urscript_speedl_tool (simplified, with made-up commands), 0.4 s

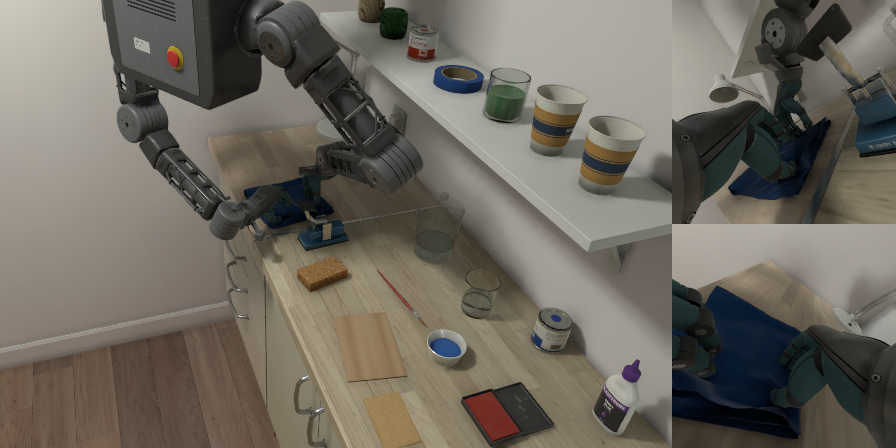R -16 942 1464, -2 100 -1, -31 0 95, 43, tips 15 18 124, 21 76 126, 4 76 125, -13 76 122. L -96 924 1372, 35 75 56, -39 67 -64, 30, tips 15 -24 124, 21 -70 125, 4 -70 125, -13 -70 122. Base. Camera 958, 3 57 82, 100 -6 0

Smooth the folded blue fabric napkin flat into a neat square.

right: speedl(in_tool([0.000, 0.000, 0.000, 0.00, 0.00, 0.00]), a=5)
right: rq_move(141)
right: set_thumb([0.000, 0.000, 0.000])
right: set_index([0.000, 0.000, 0.000])
right: set_middle([0.000, 0.000, 0.000])
right: set_ring([0.000, 0.000, 0.000])
left: speedl(in_tool([0.002, -0.011, 0.010, 0.00, 0.00, 0.00]), a=5)
left: rq_move(176)
left: set_thumb([0.000, 0.000, 0.000])
left: set_index([0.000, 0.000, 0.000])
left: set_middle([0.000, 0.000, 0.000])
left: set_ring([0.000, 0.000, 0.000])
set_base([0.000, 0.000, 0.000])
